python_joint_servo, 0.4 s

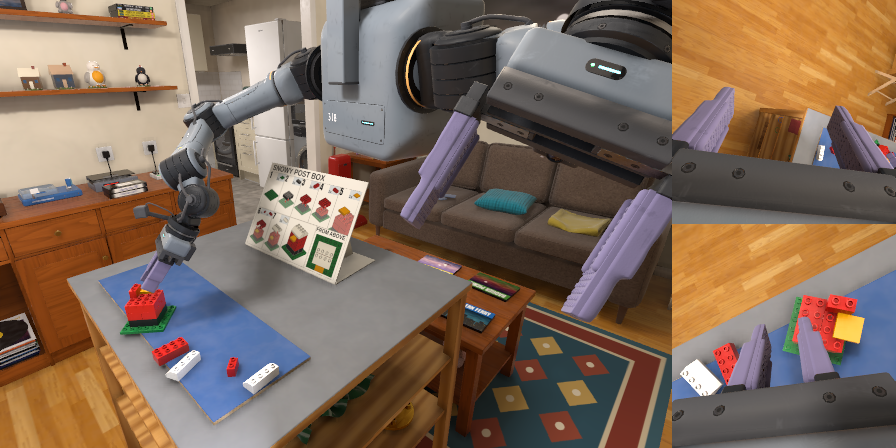R joints 63 43 -92 112 -53 -60 -39, 508 -165 135, 62 -3 -79, -5 -100 0, 30. L joints 77 125 -57 130 -65 15 -44, 325 531 452, 59 -3 -80, 38 -87 32, 94. Torso joints 749. Base. Camera 508 658 551, -46 -80 -38, -86 51 -2
right.servo_j([1.101, 0.748, -1.597, 1.950, -0.925, -1.039, -0.676])
right.gripper.move(0.030)
left.servo_j([1.348, 2.178, -0.987, 2.273, -1.137, 0.258, -0.762])
left.gripper.move(0.094)
torso.move(0.749)
base.move(0.000, 0.000, 0.000)

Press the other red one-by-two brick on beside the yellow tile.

right.servo_j([1.160, 0.730, -1.753, 2.018, -0.650, -0.960, -1.008])
left.servo_j([1.348, 2.178, -0.989, 2.274, -1.136, 0.258, -0.762])
